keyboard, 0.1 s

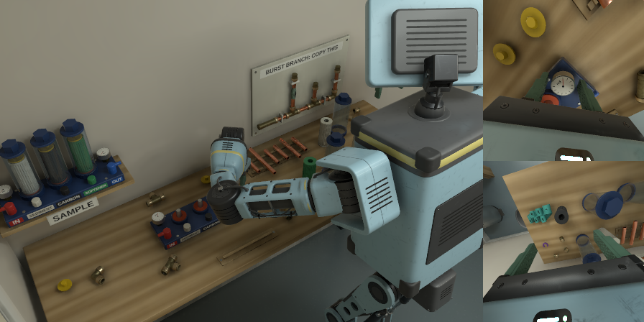R 532 921 1413, 0 100 -1, -84 -1 -53, 110. L -50 1130 1147, -1 100 0, 89 1 -45, 56. Base. Camera 1190, -1 67 75, 100 2 0

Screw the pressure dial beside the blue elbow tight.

L> x21
